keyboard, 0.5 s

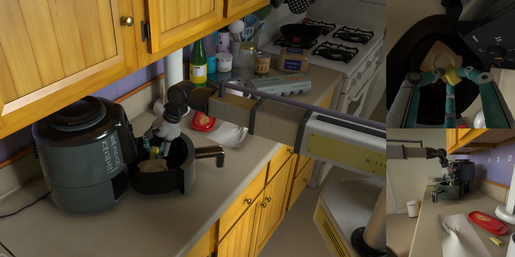R -126 751 927, -38 93 5, -35 -19 92, 28, tips 0 -21 146, 19 12 147, -19 11 146. Camera 881, 0 58 81, 100 0 0

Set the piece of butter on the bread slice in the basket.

> f11 s1 x14
